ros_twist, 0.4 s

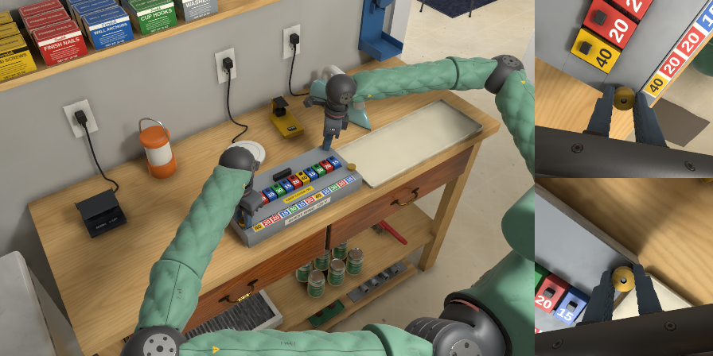R 762 -32 72, 9 10 -99, 74 -67 0, 23. L 651 347 77, 0 0 -100, -96 -29 0, 23. Base. Camera -67 719 1066, 59 -37 -72, -56 -83 -3

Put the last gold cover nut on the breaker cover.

right_twist: {linear: {x: 0.000, y: 0.000, z: 0.000}, angular: {x: 0.00, y: 0.00, z: 0.00}}
right_gripper: {position: 0.035}
left_twist: {linear: {x: 0.000, y: 0.000, z: 0.000}, angular: {x: 0.00, y: 0.00, z: 0.00}}
left_gripper: {position: 0.015}
cmd_vel: {linear: {x: 0.000, y: 0.000}, angular: {z: 0.000}}
